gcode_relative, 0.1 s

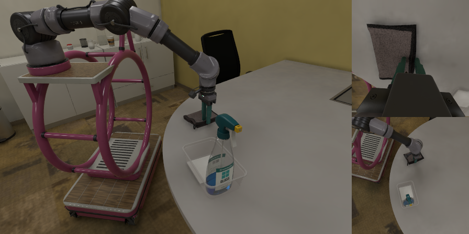R 249 656 20, 0 0 -100, 80 60 0, 24. Camera 1045 665 515, -84 -16 -51, -16 99 -5

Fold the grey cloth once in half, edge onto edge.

G91 G1 X0.5 Y0.1 Z-0.3 A0.0 B0.0 C0.0 S0.2
